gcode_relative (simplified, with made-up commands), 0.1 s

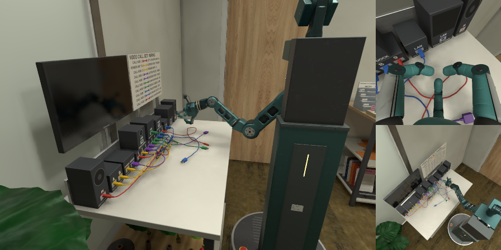R 252 617 104, 45 61 -65, 56 -76 -33, 21, tips 0 -18 137, 16 10 136, -17 10 136. Base. Camera -993 284 535, 91 22 -35, 23 -97 -1

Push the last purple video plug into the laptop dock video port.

G91 G1 X0.1 Y-3.1 Z2.1 A-1.4 B-5.6 C1.3 S21.1
